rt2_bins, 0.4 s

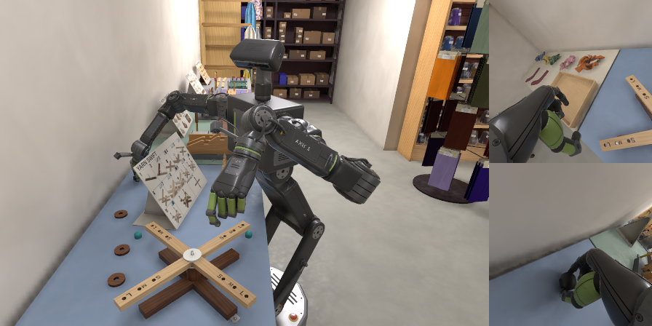R 390 -563 22, 1 0 -100, -8 -100 0, 19, tips 15 22 125, 16 68 126, 6 44 68, -10 40 61, -21 39 55. L 441 437 374, 0 0 -100, -90 -43 0, 38, tips 15 -11 114, 15 -83 115, 6 -43 74, -10 -40 66, -21 -39 59. Base. Camera 737 939 772, -51 -75 -42, -83 56 1

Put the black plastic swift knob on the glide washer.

0 128 127 139 128 128 128 244 128 128 128 128 128 128 128 128 125 128 129 126 128 129 126 128 128 128 128 128 128 154 128 128 128 128 128 128 128 128 128 128 128 128 128 128 128 128 128 128
